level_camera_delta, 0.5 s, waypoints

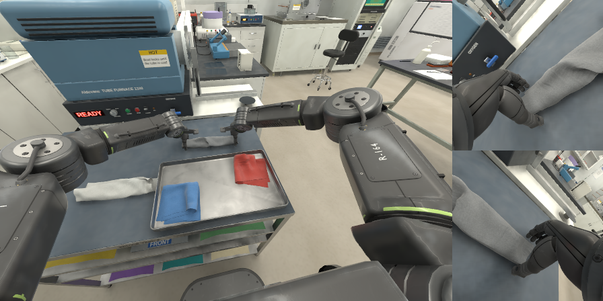R 39 484 544, 0 100 0, -14 0 99, 64, tips 13 2 105, 17 79 106, 3 79 105, -11 78 102, -23 80 90. L -187 484 515, 0 100 0, 14 0 -99, 64, tips 13 -1 104, 18 -78 106, 3 -78 105, -10 -78 102, -23 -80 90. Base. Camera 506, 0 72 69, 100 0 0

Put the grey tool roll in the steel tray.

R500507500500500500496t500501499i500496500m500497500r500497500l500497501 L500508500500500500497t500498500i500502500m500503500r500502500l500503501 B500500500
